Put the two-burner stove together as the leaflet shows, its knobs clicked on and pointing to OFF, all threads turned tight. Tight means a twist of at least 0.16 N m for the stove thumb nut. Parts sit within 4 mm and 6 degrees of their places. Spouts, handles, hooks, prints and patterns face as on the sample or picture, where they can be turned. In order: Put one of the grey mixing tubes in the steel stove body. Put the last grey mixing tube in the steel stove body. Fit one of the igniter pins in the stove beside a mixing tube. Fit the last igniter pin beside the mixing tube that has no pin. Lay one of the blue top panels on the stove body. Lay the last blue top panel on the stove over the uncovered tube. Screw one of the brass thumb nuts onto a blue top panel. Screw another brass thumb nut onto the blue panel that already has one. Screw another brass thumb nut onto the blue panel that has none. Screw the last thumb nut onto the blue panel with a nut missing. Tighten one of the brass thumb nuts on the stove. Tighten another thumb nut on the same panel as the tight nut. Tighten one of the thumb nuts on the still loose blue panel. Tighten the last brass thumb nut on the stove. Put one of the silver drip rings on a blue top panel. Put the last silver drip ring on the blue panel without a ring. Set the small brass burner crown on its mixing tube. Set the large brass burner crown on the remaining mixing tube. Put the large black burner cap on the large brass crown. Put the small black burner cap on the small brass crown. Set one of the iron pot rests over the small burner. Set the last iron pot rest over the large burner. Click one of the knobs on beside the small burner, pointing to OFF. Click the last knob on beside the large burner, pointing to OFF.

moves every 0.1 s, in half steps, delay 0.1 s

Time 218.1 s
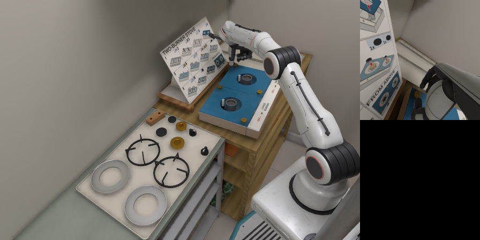C544 R562710572500600500564500577018t524539654i525594657m509562605r486557594l470555584e576627446

Re500516498
Re500520498
Re500526498
Re500530496
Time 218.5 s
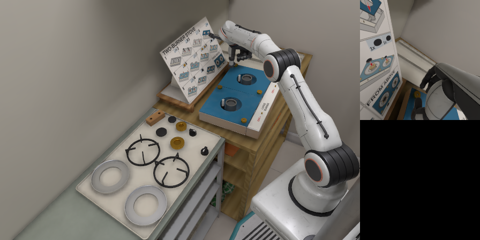C544 R562710572500600500564500577018t524539654i525594657m509562605r486557594l470555584e576630445

Re500532496
Re500534498
Re500534498
Re500536498
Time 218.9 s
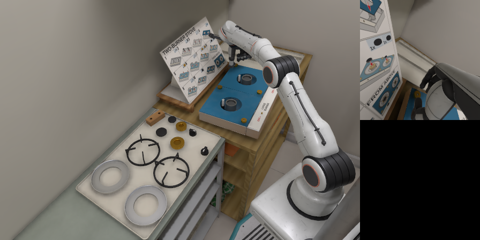C544 R562710572500600500564500577018t524539654i525594657m509562605r486557594l470555584e576636444

Re500536498
Re500538500
Re500540500
Re498540500
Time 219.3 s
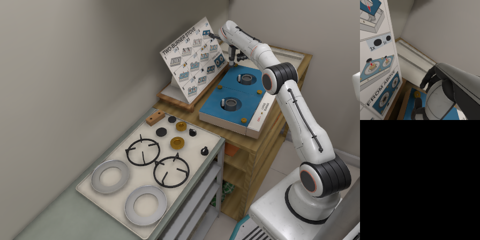C544 R562710572500600500564500577018t524539654i525594657m509562605r486557594l470555584e577643444

Re498540502
Re498542502
R500500496e498544502
Re498548504
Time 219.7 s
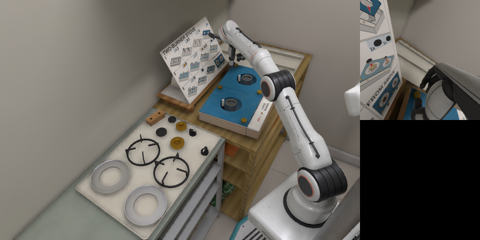C544 R562710572500600500564500577018t524539654i525594657m509562605r486557594l470555584e577651444

Re498548506
R502498498e498538506
Re498524504
hold
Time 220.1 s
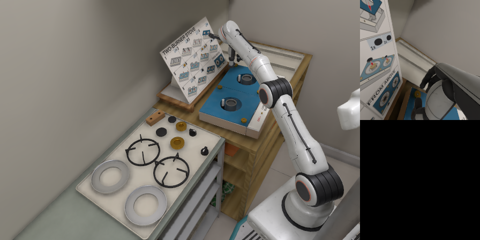C544 R562710572500600500564500577018t524539654i525594657m509562605r486557594l470555584e576660445

hold
hold
hold
hold
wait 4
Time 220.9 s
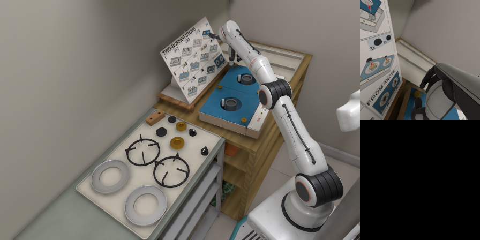C544 R562710572500600500564500577018t524539654i525594657m509562605r486557594l470555584e576661445

R500500498
hold
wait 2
R505490486500490500500t500498500i499502500
R510484471500478500500
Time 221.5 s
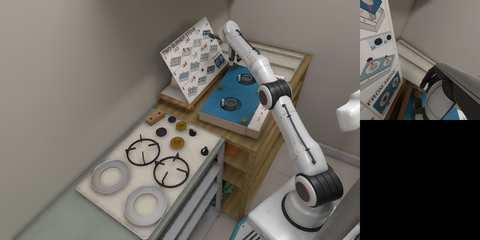C544 R562710572500600500564500577018t524539654i525594657m509562605r486557594l470555584e576662445

R515480461502470500500
R515488455502466500500
R515492451500464500500
R518492445500458502500
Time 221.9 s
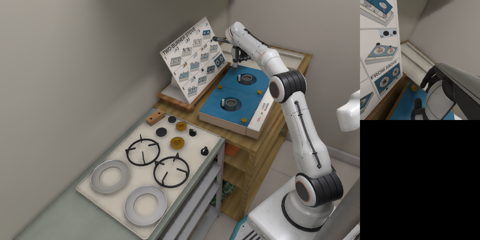C544 R564708565501600500546499589020t524537654i524596657m509562606r486557594l470555584e582642433

R522492434500446502500
R527492426500440502500
R525496428500444502500
R522498436500450502500
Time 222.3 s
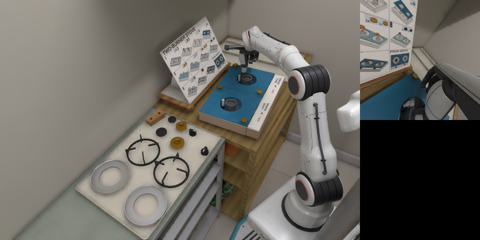C544 R568707551501600500509500600021t524537654i524596657m509562606r486557594l470555584e591627417

R520498441498454500500
R520498443498454500500
R520498443498454502500
R520498443498454502500
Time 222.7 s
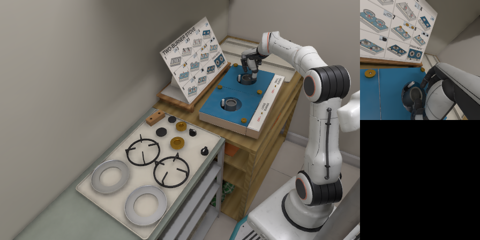C544 R573707538502600501472500596021t524537654i524596657m509562606r486557594l470555584e597621406

R520500441496450502500
R522502436496446502500
R522502434498446502500
R523506432498444502500
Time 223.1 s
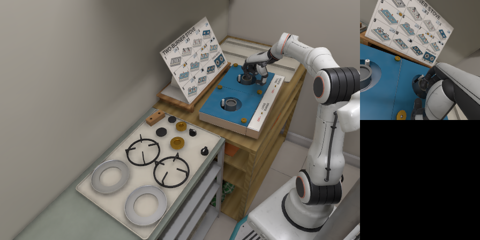C544 R577708527502600501443500582021t524537654i524596657m509562606r486557594l470555584e601618401

R523516428496440502500
R518524445496454502500
R508530473496480500500
R502526494
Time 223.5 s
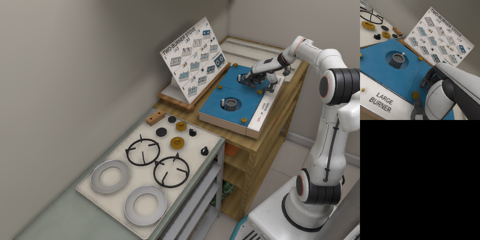C544 R582711511501600502413499549021t524537654i524596657m509562606r486557594l470555584e604618399

R500512500496498500500
R500500500
R500498498
hold
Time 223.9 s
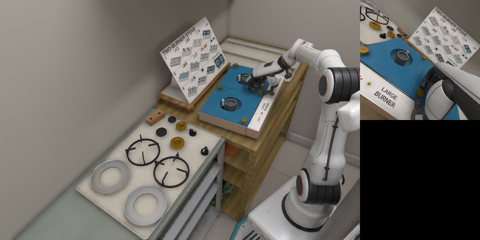C544 R582715511501600501412500547021t524537654i524596657m509562606r486557594l470555584e604619401

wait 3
R500498498
hold
hold
R500498498500502500500t501507500i501494500
Rt500512500i501489500
R500498500500502500500t500504499i500497498m500500499r500500499
R500500500500506500500t501508497i502492496m500500496r500501497l500501498
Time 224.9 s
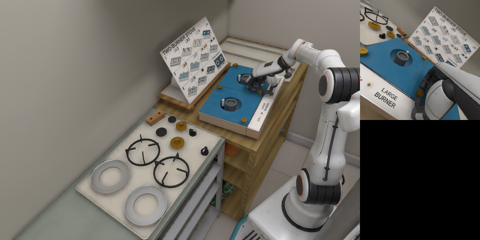C544 R582715510501600500412500548012t524544655i525591657m509562605r486557594l470555584e604619401

R500500498500522500500t502516493i503486492m500500495r500500496l501500496
R500498498500538500500t503522490i504481490m500500495r500500496l501501496
R500496496502552500500i503483491m500500495r500500496l501501496
R500496496502560500500t503521490i503481491m500500496r500500496l501501496
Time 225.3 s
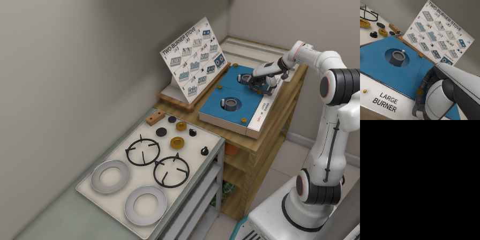C544 R583715511501600500418501558006t524547653i526587654m509562601r486557591l470556581e603617397

R498496496502558500500m500500496r500501496
R498496498502554498500m500500496r500501496l500501497
R498498498500548498500m500500496r500501496l500501497
R500498498500544498500t504521490m500500496r500501496l500501497
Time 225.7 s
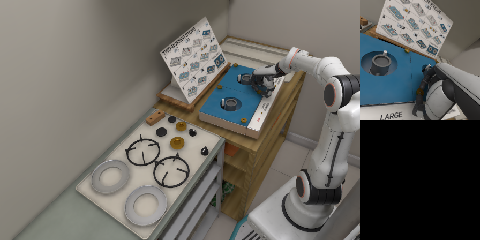C544 R583715510500600500453500588005t524548653i526586655m509562595r486557585l470557576e601614386

R500498498502540498500m500501497l500501497
R498498498502540498500m500501497r499502498
R498498498502538498500
R498498500502530498500
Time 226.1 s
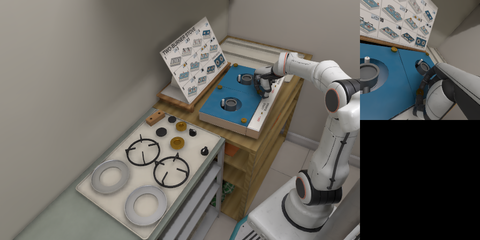C544 R583715510500600500479500598005t523548653i526587655m509563591r486558581l469558573e600614381

R500498500500514498500t505520490m500501500r500502499l500501500
hold
hold
R500496500t504515493i501486493
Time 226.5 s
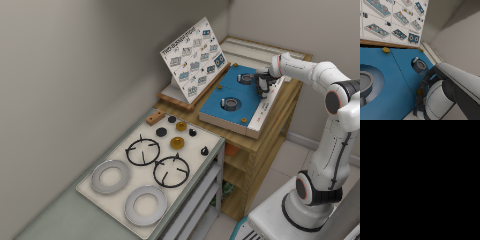C544 R583715510500600500497500600006t523548654i526586655m509563589r486560580l469559572e600614380

Rt501505498i500495498
R500496500500496500500t500499500i501500500r500499500
R500496500500492500500t500499500i501501500
R500498500500494500500t500499500i500502500
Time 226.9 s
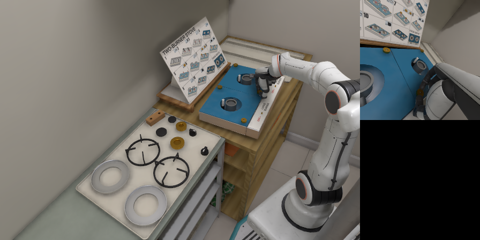C544 R582714510501600500495500600008t522546654i526587655m509564589r486561580l469560572e600614380

Rt500499499i500502499
Rt500495500i499505500m500499502r500500502l500499502
Rt501494501m500499508r500500505l500500504
Rt502495500i499503501m500497510r500499505l500498505
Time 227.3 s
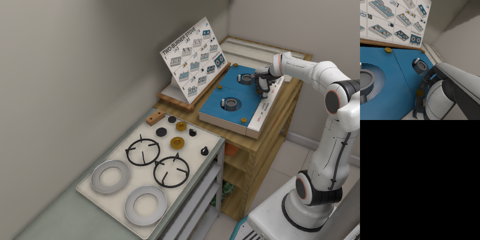C544 R582714510501600500492500600012t522544654i526591655m509564590r486560581l469559573e600614381

Rt502501500i499501501m500499512r500498509l501497508
Rt501508500i500495501m500500509r500497509l502497508
Rt500507501i500491501
R502500498502502500500t500504500i500495500
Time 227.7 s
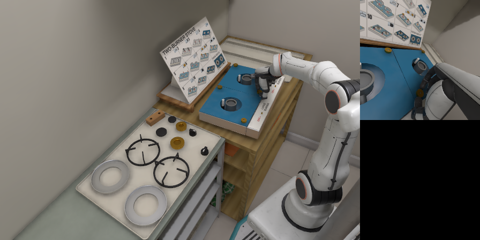C544 R582714510501600500492500600014t524542654i525593656m509561604r486558591l469556582e600614381

Rt500497500l500500501
R500500498500512500500t501506496i502492495m500500498r500501498l500500499
R500500498498528500500t502515493i503483491m500499495r500500496l500500496
R500500498500540500500t502516493r500500496l501501496
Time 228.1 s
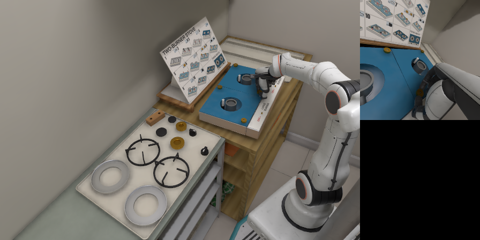C544 R583714510501600500496500600009t524545654i525588656m509562605r486557593l470556584e600614380

R500498496500546500500t502516493i503483491m500500495r500500496l501501496
R500498496500548500500t504519491i504481490m500500495r500500496l501501497
R500498496500550498500t504519491i504480489r500501496l501501497
R500498496500562498500m500500496r500501496l500501497
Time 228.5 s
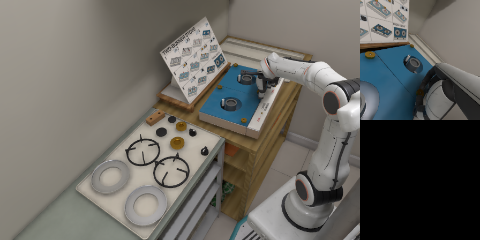C544 R582715510500600500529500596006t523547653i526586655m509561598r486557587l470557579e598614381

R500498496500576498500m500500496r499501496l500501497
R500498496500578498500t505518492i504481490m500500496r499501496l500501497
R500498496500574498500t505516493i503483491m500501496r499501496l500501497
R500498496498564498500t505513494i502485493l500501497
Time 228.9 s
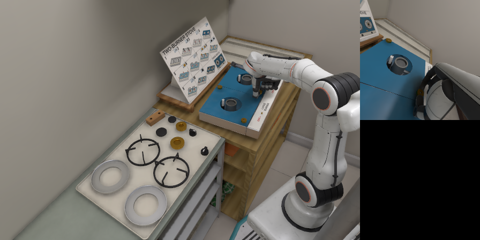C544 R582714509500600500568500574006t522547653i525586655m509561593r486558583l470558575e594616390

R500498498498556498500t507516493i502483492m500502498r500502498
R498498498498552500500t508518492i504482491m500502498
R498498496498544500500i503483491r500502499
R498500496500528500500t509517492i502484491
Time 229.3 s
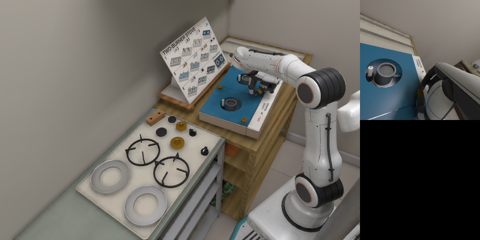C544 R582714509500600501595500531007t519546653i527585656m509563589r486560579l469559572e588620401

Rt509516493i501485492
R500500496498502500500
hold
hold
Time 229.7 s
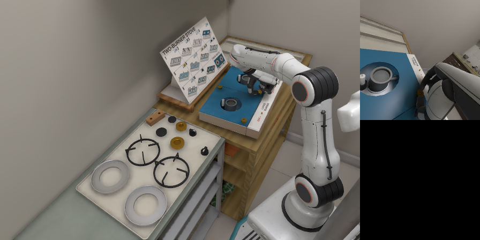C544 R582714509501600501598499519007t519546653i526585656m509564589r486561579l469559572e587621405

Rt510516494i502486493
hold
Rt511515494
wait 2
Rt506508497i501493497
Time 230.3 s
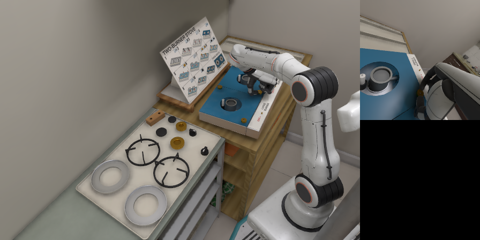C544 R582714509501600500598499519008t520546653i526585656m509564589r486561579l469559572e587621405

Rt499500500i500499500
Rt500499500i500501500
Rt500498500i499502500
Rt501498500
Rt501497500i500502500
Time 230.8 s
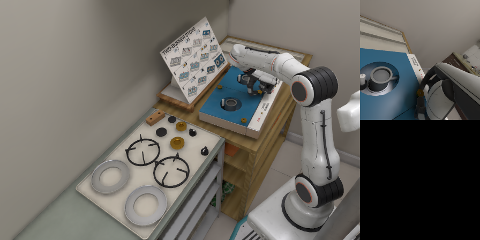C544 R582714509501600500598499519010t518544653i526587656m509564589r486561579l469559572e587621405

Rt502493501i499509500m500498506r500500504l501498505
Rt503494501i498510500m500497510r500498505l500498504
Rt503496501i498506500m500499512r500497509l501497508
Rt503499500m500500509r500499506l500499504
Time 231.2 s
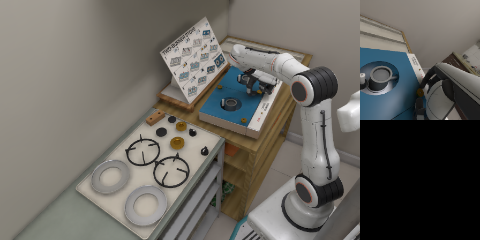C544 R582714509501600500598500519019t521538654i525595656m509562595r486560583l469557575e587621405

Ri500499500m500501506r500500505
Rt501500500r500500503l501500502
R500488500m500500502r500500503l501500502
R500472500r500500503l501500502
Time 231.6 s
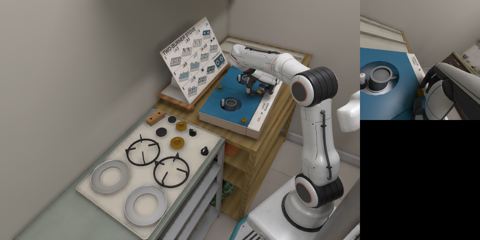C544 R582714509500600500598500519021t523537654i524596656m509562604r486558590l469556580e587621405

R492466501500484500500r500499502l500500503
R478472505500460500500r500499502
R465480510500440500500
R459486513502430500500
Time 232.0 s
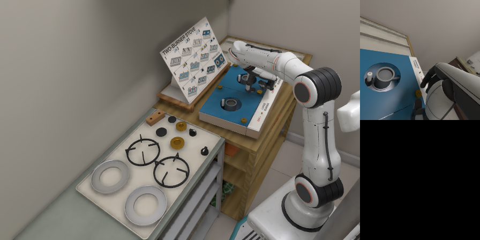C544 R580709510501600500596500527021t523537654i524596656m509562605r486558593l470556583e588620401

R455492513502426502500
R455494513502422502500
R455494513502422502500
R455494513502424502500
